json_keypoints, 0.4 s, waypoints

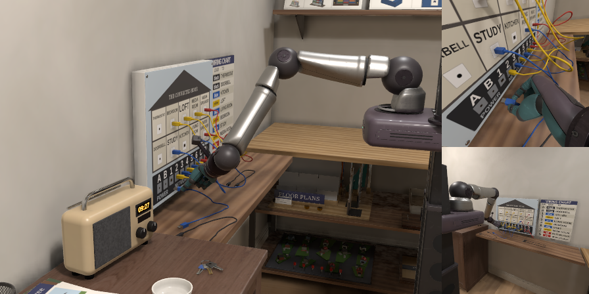R 700 147 103, 68 12 -72, 17 -99 0, 2, tips 17 35 124, 16 59 125, 7 45 62, -10 43 56, -22 42 51. Base. Camera 82 1604 624, 31 -92 -24, -95 -32 1
{"arm": {"points": [618.0, 133.2, 189.3, 698.2, 158.5, 103.0, 702.0, 136.4, 103.0], "thumb": [16.6, 34.6, 124.2], "index": [15.7, 58.7, 125.2], "middle": [6.7, 45.4, 62.3], "ring": [-10.0, 43.0, 55.7], "little": [-22.2, 42.0, 50.6]}, "base": [0.0, 0.0, 0.000]}

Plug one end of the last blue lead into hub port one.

{"arm": {"points": [630.5, 102.0, 196.8, 714.2, 109.7, 110.6, 714.2, 89.7, 111.1], "thumb": [17.7, 47.4, 119.3], "index": [17.7, 44.8, 120.3], "middle": [6.7, 45.4, 61.8], "ring": [-10.1, 43.5, 55.3], "little": [-22.0, 42.5, 50.7]}, "base": [0.0, 0.6, 0.000]}
